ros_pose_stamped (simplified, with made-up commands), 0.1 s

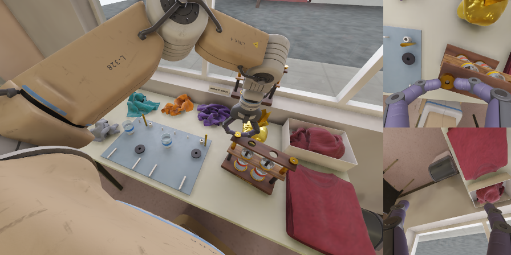R 461 -432 371, 40 -10 -91, 26 97 0, 126, tips 0 -74 146, 0 74 147. L 470 107 199, 0 0 -100, 38 -93 0, 19, tips 0 18 129, 0 -17 131. Base. Head 36 48. Camera 92 44 627, 54 39 -74, 59 -81 0
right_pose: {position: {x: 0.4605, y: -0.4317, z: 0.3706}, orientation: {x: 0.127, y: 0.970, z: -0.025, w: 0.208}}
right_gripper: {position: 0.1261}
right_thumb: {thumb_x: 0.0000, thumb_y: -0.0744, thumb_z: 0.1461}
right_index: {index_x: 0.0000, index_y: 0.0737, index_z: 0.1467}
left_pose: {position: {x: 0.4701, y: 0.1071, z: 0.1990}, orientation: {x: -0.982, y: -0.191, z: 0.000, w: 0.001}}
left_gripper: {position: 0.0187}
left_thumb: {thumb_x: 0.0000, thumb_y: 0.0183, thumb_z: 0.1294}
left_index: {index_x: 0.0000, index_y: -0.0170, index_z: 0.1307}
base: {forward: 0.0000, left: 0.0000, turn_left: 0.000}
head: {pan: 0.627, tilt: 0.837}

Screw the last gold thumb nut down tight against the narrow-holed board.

right_pose: {position: {x: 0.4605, y: -0.4318, z: 0.3701}, orientation: {x: 0.127, y: 0.970, z: -0.025, w: 0.208}}
right_index: {index_x: 0.0000, index_y: 0.0736, index_z: 0.1468}
left_pose: {position: {x: 0.4696, y: 0.1070, z: 0.1978}, orientation: {x: -0.999, y: 0.039, z: 0.000, w: 0.002}}
left_gripper: {position: 0.0041}
left_thumb: {thumb_x: 0.0000, thumb_y: 0.0073, thumb_z: 0.1235}
left_index: {index_x: 0.0000, index_y: 0.0010, index_z: 0.1206}
base: {forward: -0.0001, left: 0.0001, turn_left: 0.000}
head: {pan: 0.626, tilt: 0.837}
